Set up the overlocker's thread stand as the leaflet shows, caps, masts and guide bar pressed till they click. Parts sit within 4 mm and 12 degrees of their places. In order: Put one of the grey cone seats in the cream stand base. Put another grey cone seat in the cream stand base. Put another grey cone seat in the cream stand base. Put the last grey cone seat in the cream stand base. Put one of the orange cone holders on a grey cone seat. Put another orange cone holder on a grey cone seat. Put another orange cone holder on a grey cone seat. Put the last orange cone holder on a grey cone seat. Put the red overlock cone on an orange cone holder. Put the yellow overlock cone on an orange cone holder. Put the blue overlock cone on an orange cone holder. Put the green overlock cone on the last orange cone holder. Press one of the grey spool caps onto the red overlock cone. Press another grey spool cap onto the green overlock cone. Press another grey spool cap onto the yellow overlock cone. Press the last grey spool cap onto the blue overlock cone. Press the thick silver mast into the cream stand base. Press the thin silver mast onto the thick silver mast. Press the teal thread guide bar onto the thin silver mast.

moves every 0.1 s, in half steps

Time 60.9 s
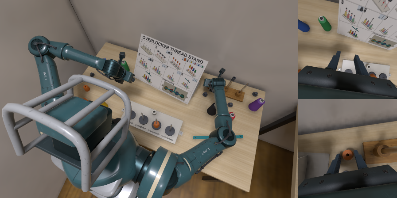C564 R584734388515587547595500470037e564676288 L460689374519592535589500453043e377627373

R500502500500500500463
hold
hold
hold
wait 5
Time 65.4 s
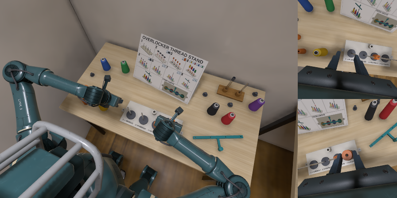C564 R514694314523587544589500454033e559662243 L446689342519592535589500453043e363626342

hold
hold
R501496501
R501492501
R501504501
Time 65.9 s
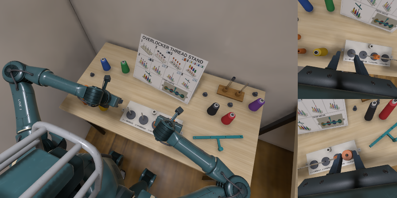C564 R514693313523587544589500454033e559662243 L446689342519592535589500453043e363626341

R500520500
R500522500
R500512500
R500506500
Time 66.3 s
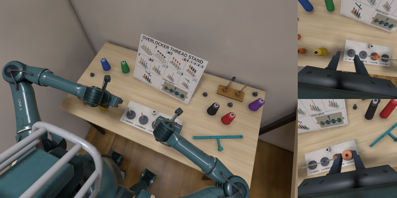C564 R514696314523587544589500454033e559663242 L446689341519592535589500453043e363626341

hold
hold
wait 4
R500498503
hold
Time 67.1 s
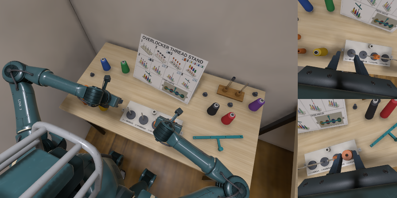C564 R514697314523587544589500454033e559663243 L446689341519592535589500453043e363626341

hold
hold
R501504499501500501500
R503508500500500503500
R503514500
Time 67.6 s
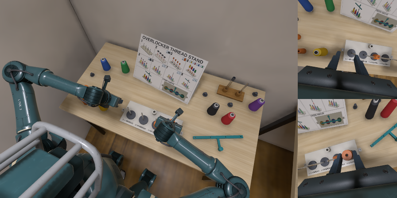C564 R515697314522587544589501454033e559664242 L446689341519592535589500453043e363626341

R501524499
R499538499
R499552499
R500572500
